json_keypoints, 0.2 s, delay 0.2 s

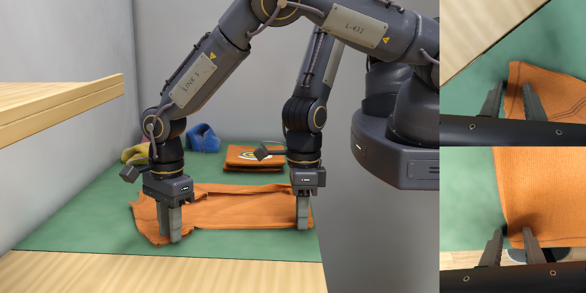R 304 166 798, 0 0 -100, 5 -100 0, 28. L 567 250 799, -1 0 -100, 75 -66 0, 28. Base. Camera 355 1081 1192, 13 -96 -25, -99 -12 -2
{"right": {"points": [304.6, 165.2, 918.3, 303.3, 189.5, 798.4, 305.6, 141.9, 798.2]}, "left": {"points": [567.5, 250.3, 918.7, 584.5, 234.3, 798.6, 548.8, 266.0, 798.8]}, "base": [0.0, 0.0, 0.000]}

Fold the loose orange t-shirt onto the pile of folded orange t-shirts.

{"right": {"points": [304.2, 165.1, 915.8, 302.9, 189.4, 795.9, 305.2, 141.8, 795.7]}, "left": {"points": [567.9, 250.7, 915.9, 585.0, 234.6, 795.9, 549.4, 266.4, 796.0]}, "base": [0.0, 0.1, 0.000]}
